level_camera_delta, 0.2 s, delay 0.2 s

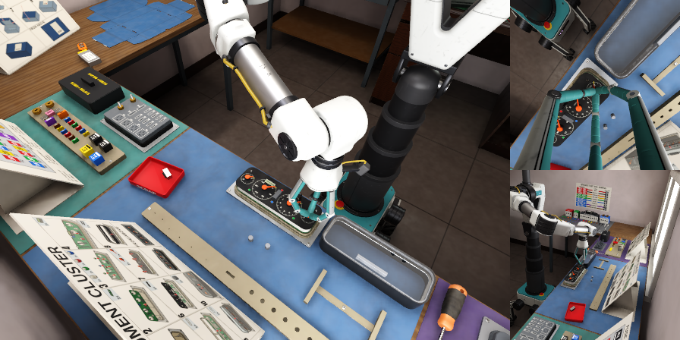R 134 618 353, 0 100 -1, -46 -1 -89, 0, tips 0 -5 198, 6 3 199, -4 4 198. Base. Camera 684, 0 79 62, 100 0 0

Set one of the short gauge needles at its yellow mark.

R500517501501500500500t500508499i489495496m510493498 B500500500
